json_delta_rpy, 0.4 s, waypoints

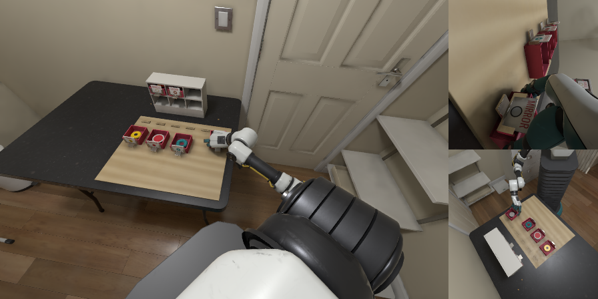R 476 -378 781, 50 -41 -77, 63 77 0, 81, tips 15 0 126, 23 98 127, 6 95 126, -10 40 63, -21 39 57. Base. Head -40 49. Camera 85 -55 1387, 45 -42 -79, -64 -77 5

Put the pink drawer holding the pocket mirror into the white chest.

{"arm": {"position": {"x": 2.1, "y": 0.2, "z": 6.2}, "grip": 0.67, "thumb": {"thumb_x": 1.0, "thumb_y": 19.3, "thumb_z": 0.6}, "index": {"index_x": 0.0, "index_y": -7.6, "index_z": 0.8}, "middle": {"middle_x": -0.4, "middle_y": -12.5, "middle_z": -1.0}, "ring": {"ring_x": 0.1, "ring_y": 0.5, "ring_z": -4.8}, "little": {"little_x": 0.3, "little_y": 0.7, "little_z": -3.9}}, "base": {"forward": -0.1, "left": 0.0, "turn_left": 0.0}}
